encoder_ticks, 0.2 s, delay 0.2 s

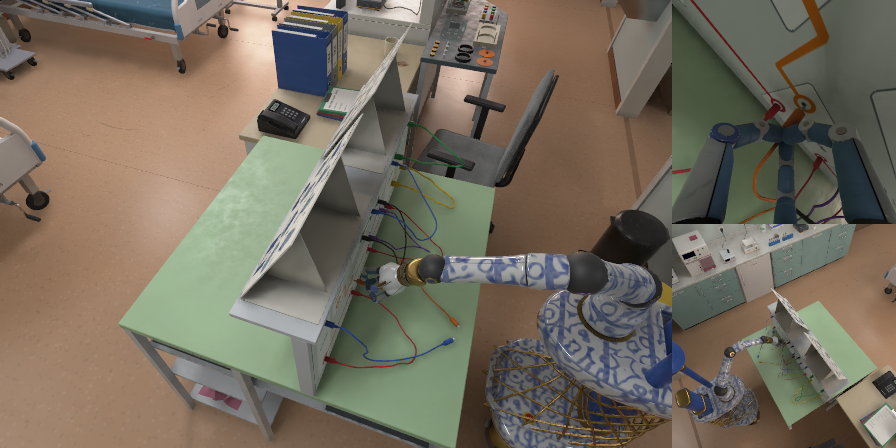R joints -45 51 -40 76 24 23 74, 748 199 130, 68 -5 -74, 30 -89 34, 0, tips 0 -8 134, 6 3 131, -6 7 135. Torso joints 468. Base. Camera 577 869 1185, 25 -61 -75, -93 -37 0
1531,2624,1587,2910,2316,2314,2886,0,0,-8,134,6,3,131,-6,7,135,468,0,0,2048

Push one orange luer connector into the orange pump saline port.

1526,2622,1585,2915,2316,2314,2888,5,0,7,122,-8,-5,119,13,-7,116,468,0,0,2048
